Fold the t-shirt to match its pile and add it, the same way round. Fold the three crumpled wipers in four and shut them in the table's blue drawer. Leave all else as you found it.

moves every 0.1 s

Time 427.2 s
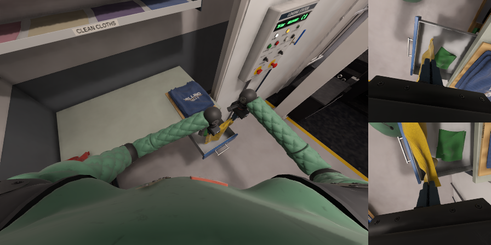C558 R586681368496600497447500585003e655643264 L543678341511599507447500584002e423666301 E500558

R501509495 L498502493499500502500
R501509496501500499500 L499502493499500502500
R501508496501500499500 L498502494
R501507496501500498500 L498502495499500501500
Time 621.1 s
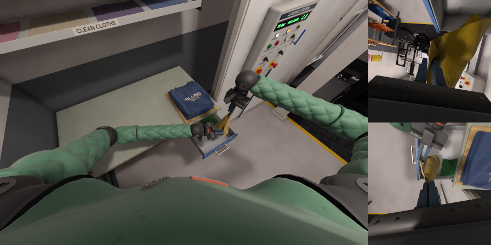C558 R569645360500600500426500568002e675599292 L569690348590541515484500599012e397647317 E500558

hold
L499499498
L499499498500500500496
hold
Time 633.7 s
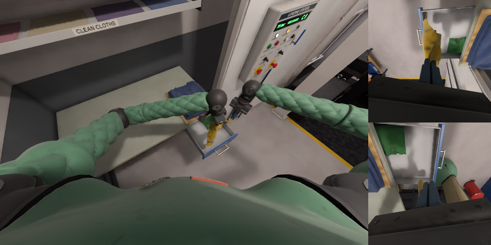C558 R578666361481596480574500432002e680589288 L548649342523597507471500596002e415634337 E500558

R481508496497515503500 L493481503501485498500
R483507496498514503500 L493483503501486499500
R485505496498513502500 L494485502501487499500
R489503497498512502500 L496488501501489499500
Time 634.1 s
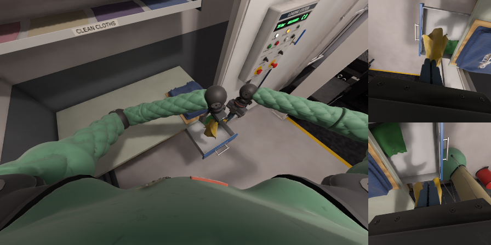C558 R572669360475595481561500421002e679593288 L546643343523596512454500589002e415635336 E500558

R493502498499510502511 L497491501501491499500
R496500499 L498495500500494499500
hold
R499498499500500500500
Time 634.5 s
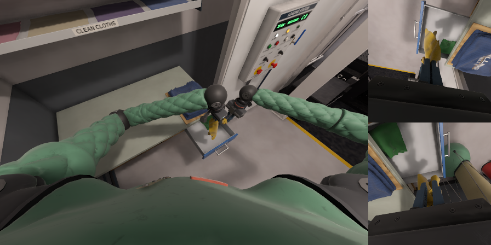C558 R570670360471594482554500416013e679594288 L545641344523596514446500584002e416636336 E500558

R499499499500500500514
hold
R499498499500500500513
hold
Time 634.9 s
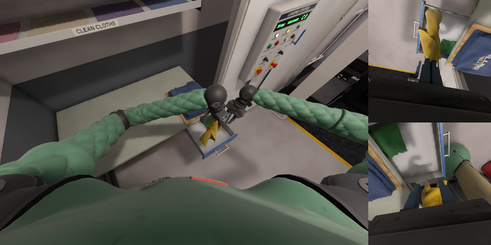C558 R570670360471594482553500415040e679594287 L545641344523596514447500585002e416636335 E500558

R500499499500500500508
R502501501498500503500
R506504504496500506508
R512508508494500509500
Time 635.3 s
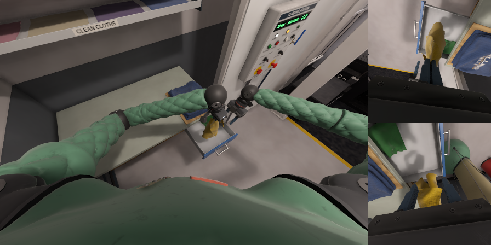C558 R572671361467592479553500415056e679594287 L545641344523596514447500585002e416636336 E500558

R516512511493500511508
R520514513493500512500
R521515515493500512508
R520515514493500512500
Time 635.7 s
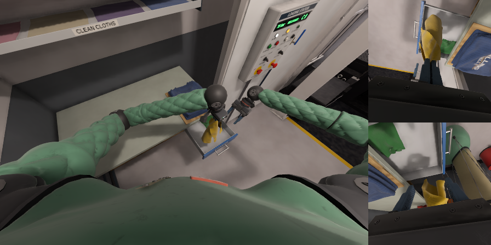C558 R581678367451581469554500416072e679596285 L545641344523596514447500585002e416636335 E500558

R518513512493500511508
R513510509494501509500
R508506506496500508500
R504502502498500505500
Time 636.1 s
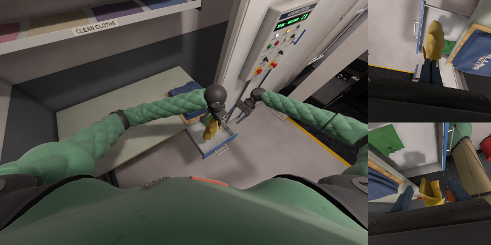C558 R586682371440571463553501416080e676601286 L545641344523596514447500585002e416636335 E500558

hold
hold
hold
hold
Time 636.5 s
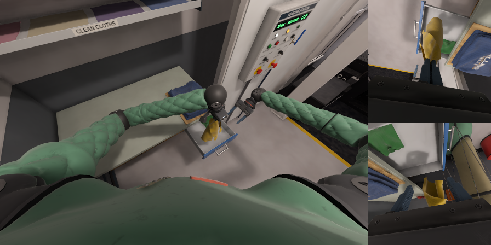C558 R586682371440571463553500415080e676601286 L545641344523596514447500585002e416636335 E500558

hold
hold
hold
hold
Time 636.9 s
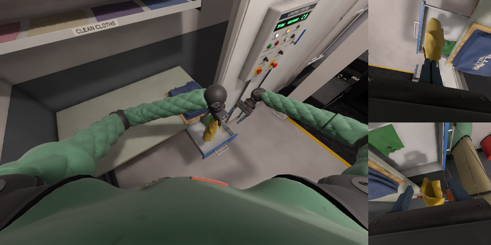C558 R586682371440571463553500415080e676601286 L545641344523596514447500585002e416636335 E500558

hold
hold
hold
hold
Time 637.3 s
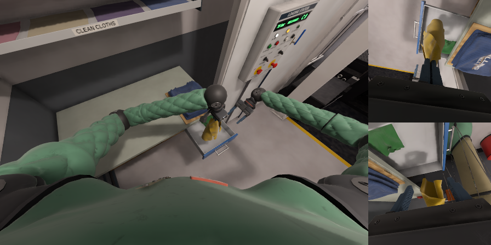C558 R586682371440571463553500415080e676601286 L545641344523596514447500585002e416636335 E500558

hold
hold
hold
hold
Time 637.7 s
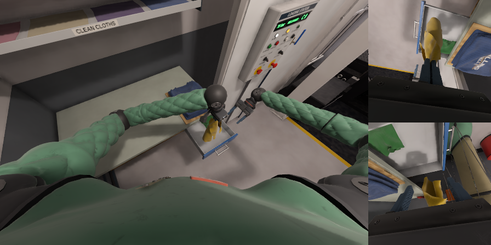C558 R586682371440571463553500415080e676601286 L545641344523596514447500585002e416636335 E500558

hold
hold
hold
hold
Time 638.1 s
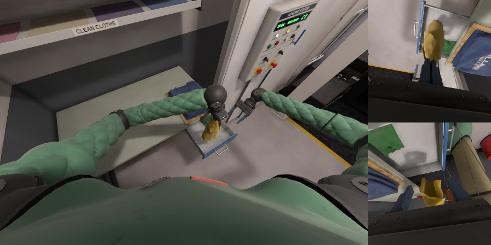C558 R586682371440571463553500415080e676601286 L545641344523596514447500585002e416636335 E500558

hold
hold
hold
hold
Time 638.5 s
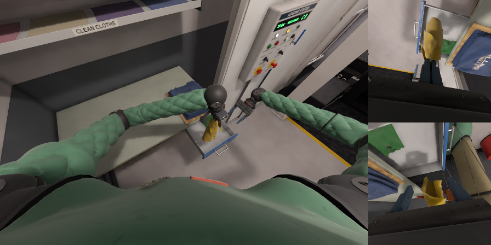C558 R586682371440571463553500415080e676601286 L545641344523596514447500585002e416636335 E500558

hold
hold
hold
hold
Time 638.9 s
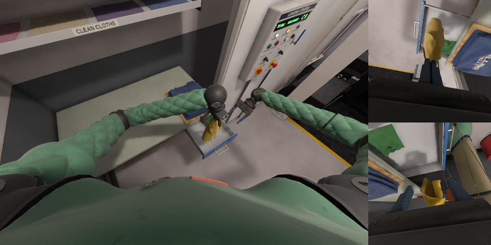C558 R586682371440571463553500415080e676601286 L545641344523596514447500585002e416636335 E500558

hold
hold
hold
hold
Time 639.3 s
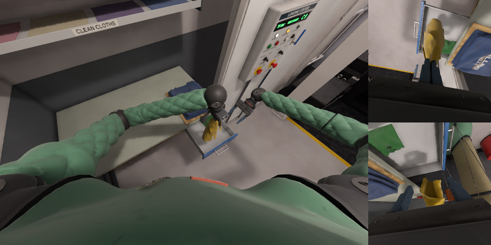C558 R586682371440571463553500415080e676601286 L545641344523596514447500585002e416636335 E500558

hold
hold
hold
hold
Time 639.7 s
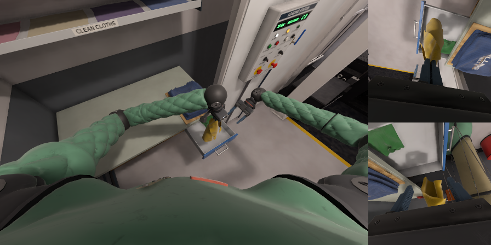C558 R586682371440571463553500415080e676601286 L545641344523596514447500585002e416636335 E500558

hold
hold
hold
hold
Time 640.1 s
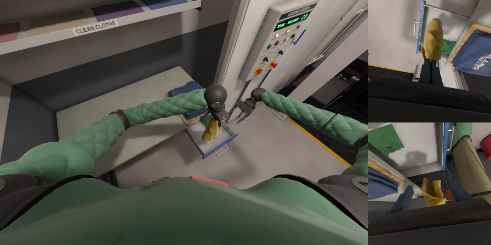C558 R586682371440571463553500415080e676601286 L545641344523596514447500585002e416636335 E500558

hold
hold
hold
hold
hold
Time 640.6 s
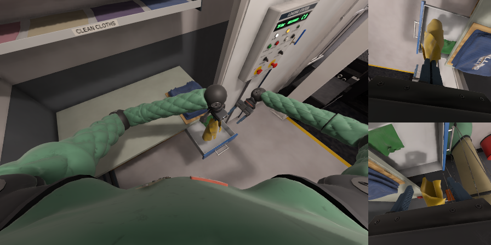C558 R586682371440571463553500415080e676601286 L545641344523596514447500585002e416636335 E500558

hold
hold
hold
R498498499499502500497 L499499499499496500500
R498498498499503501500 L499499499498492500500e503496505
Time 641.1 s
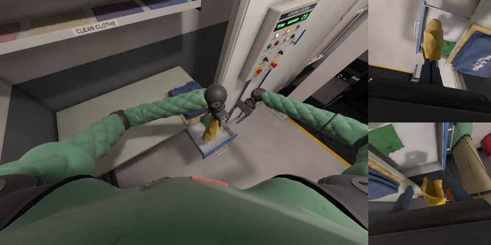C558 R586682371439570463552500414077e676601286 L545641344523596514444501583002e416636335 E500558

R497498497499504501497e499501502 L499499499497489500500e502494506
R496497497499505502497 L499499499497488499500e501493507
R494496497499505502500 L499499499496486499500e502498503
R493497495499506502500 L498500499496485499500e501495505
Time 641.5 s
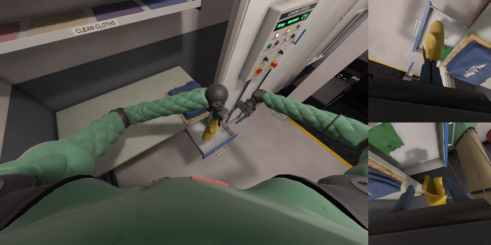C558 R584682370435568466546500411074e677600284 L545641344521597513429506570002e416634337 E500558

R492495495499506502500 L498500499496484498500e499491507
R491495494499507503496 L498500500496483498500e497489508
R490495494499507503500 L498500500496483498500
R490495494499507503500 L499500499496483498500
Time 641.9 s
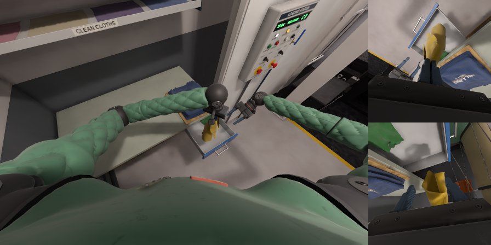C558 R581681368430565471537500407070e679600281 L545642344520597513415511551002e415632339 E500558

R489495493499507503500 L499501499496482497500e504511492
R489494492499508503496 L499501500496481497500e501504498
R488495492500508503500 L498501500497482497500
R487494493500508503500 L498500500497483497500
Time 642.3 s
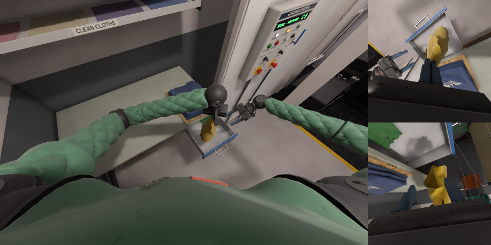C558 R577679366424562479527500404066e681599277 L544643345521597513405517526002e416635336 E500558

R488494493499508503500 L498500499497483497500e504509492
R488494492499508503496 L498501499497483497500e501502498
R488494492500508504500 L499501500497483498500e502500500
R487494492500508504500 L499500500497484498500e502497503
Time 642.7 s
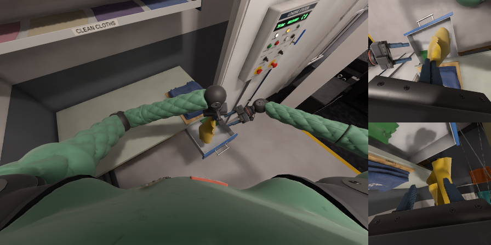C558 R573677363420558486517500401062e683598273 L544644345521597514402521505002e416638334 E500558

R488494493500508503500 L499500500496484498500e500492507
R488495492499508503496 L498501500496483498500e498489509
R490495493499507503500 L498501500496483498500
R490495493500507503500 L498501499496483498500e505507495
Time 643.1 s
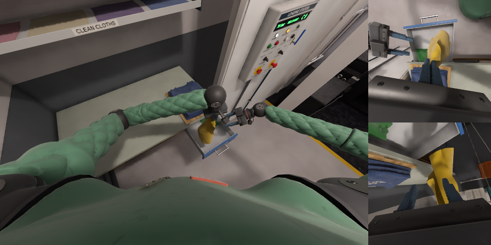C558 R568675360416554496504500400058e684597269 L544645346521597513406523476002e415636336 E500558

R490496493501507503500 L498501499496483498500
R490495494501507503496 L499501499496483498500e502504497
R492495495500506503500 L499500500497484497500
R492496495500506503500 L498500501497484497500e502506495
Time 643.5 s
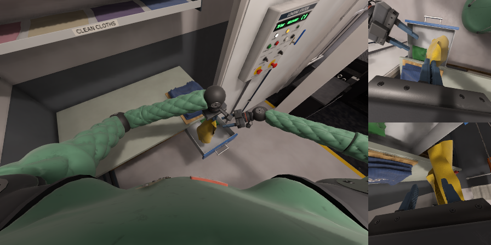C558 R564674358414550504495500400054e685596266 L544646346521597513415525454002e416639334 E500558

R493497496500506502500 L498501500497485497500
R495497497500505502496 L498500499497487497500
R496497497501504502500 L499500499498489497500
R497498497501504502500 L499499499499490498500
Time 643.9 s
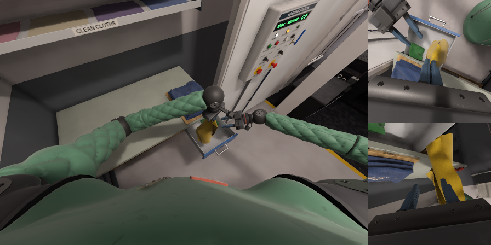C558 R563673357413547511488500401050e686596264 L544646346523597513426526438002e416643329 E500558

L499499499500494499500
R499499499
hold
hold
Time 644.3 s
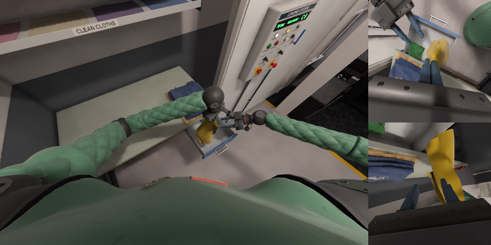C558 R562674357413547512486500401050e686596263 L544646346523596514428526435002e417644328 E500558

hold
hold
hold
hold
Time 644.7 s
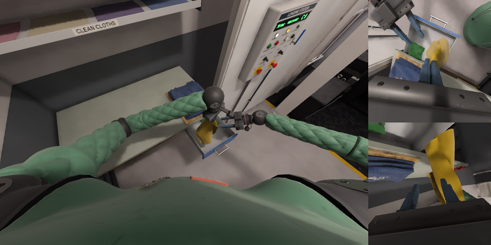C558 R563673357412547512486500401050e686596263 L544646346523596514428526435002e417644328 E500558

hold
hold
hold
hold
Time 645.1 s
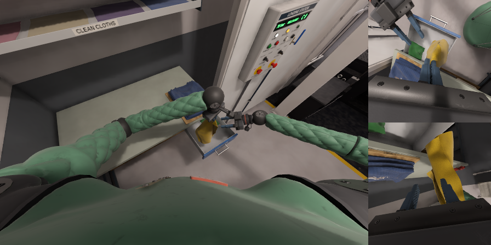C558 R563674357412547512486500401050e686596263 L544646346523596514428526435002e417644328 E500558

hold
hold
hold
hold
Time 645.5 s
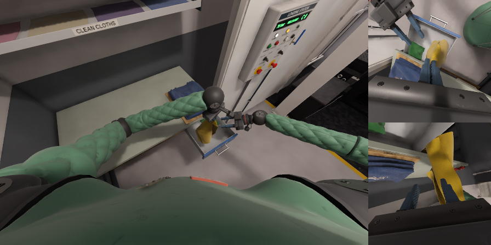C558 R562673357412547512486500401050e686596263 L544646346523596514428526435002e417644328 E500558

hold
hold
hold
hold
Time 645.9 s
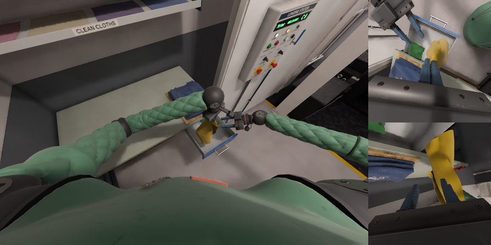C558 R563674357412547512486500401050e686596263 L544646346523596514428526435002e417644328 E500558

hold
hold
hold
hold
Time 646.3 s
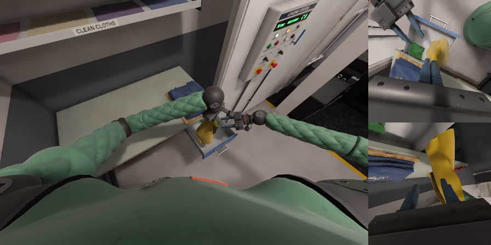C558 R563674357412547512486500401050e686596263 L544646346523596514428526435002e417644328 E500558

hold
hold
hold
hold
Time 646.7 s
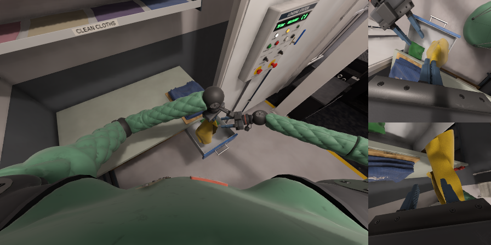C558 R563674357413547512486500401050e686596263 L544646346523596514428526435002e417644328 E500558

hold
hold
hold
hold
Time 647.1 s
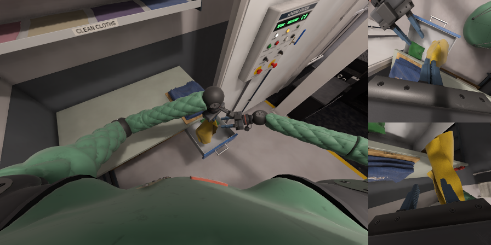C558 R563674357412547512486500401050e686596263 L544646346523596514428526435002e417644328 E500558

hold
hold
hold
hold
R498499500500497500500
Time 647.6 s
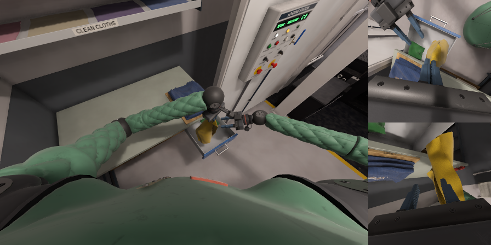C558 R563674357412547512487500401050e686596263 L544646346523596514428526435002e417644328 E500558

R498499502500493500497
R498499505500489500500
R499500506500488500500
R499501508500487500500e488513523
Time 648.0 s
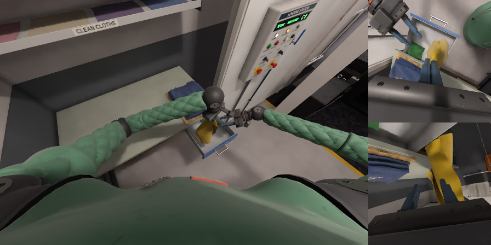C558 R562674360411546498502500400047e683600267 L544646346522596514428526435002e417644328 E500558

R499501509500486499500e487513526
R498500510500485499500
R497501509500485500500
R498500508500486500497
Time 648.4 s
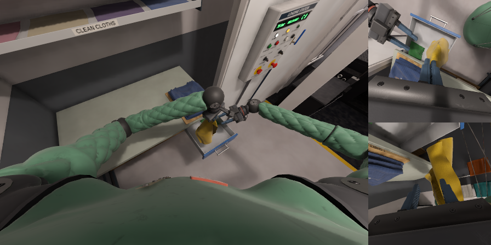C558 R562675364414547480523500403047e678605276 L544646346522596514428526435002e417644328 E500558

R498500507500487500500
R499500505500489499500
R498500503500491499500
hold
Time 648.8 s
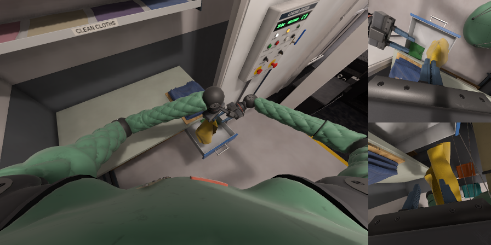C558 R562675366418547468536500407044e674609283 L544646346522596514428526435002e417644328 E500558

R499498499500498500500
hold
hold
hold
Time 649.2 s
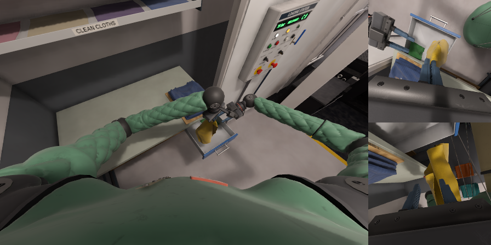C558 R562675366418547467538500407044e673609284 L544646346523596514428526435002e417644328 E500558

hold
hold
hold
hold
hold
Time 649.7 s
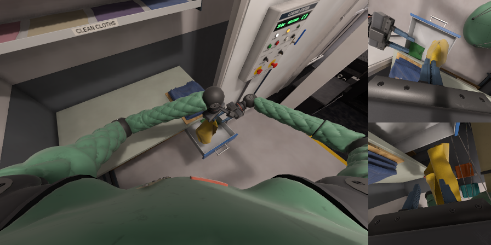C558 R562675366418547467538500407044e673609284 L544646346523596514428526435002e417644328 E500558

R499499499
hold
hold
hold
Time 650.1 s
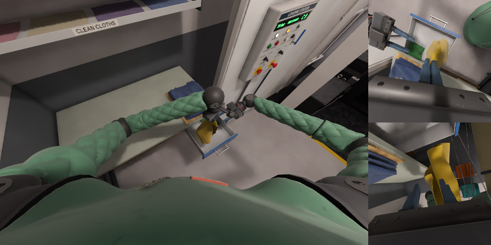C558 R562676366418547467538500407044e673609284 L544646346523596514428526435002e417644328 E500558

hold
hold
hold
hold
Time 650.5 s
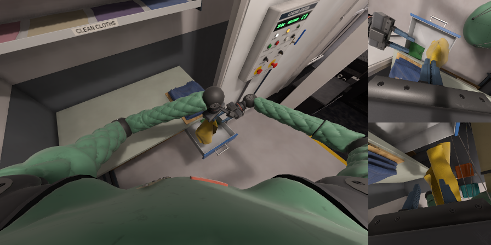C558 R562676366418547467538500407044e673609284 L544646346523596514428526435002e417644328 E500558

hold
R494496498499498502494
R488493497499496504500
R480489495498494506500
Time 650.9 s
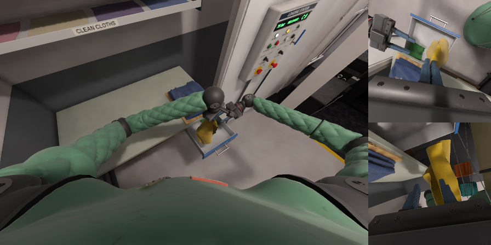C558 R560675366418544464540500408044e672611285 L544646346522596514428526435002e417644328 E500558

R476486494497493507500e485513516
R473485493496493508500e483514518
R474485493496493508500
R478487494496494507500
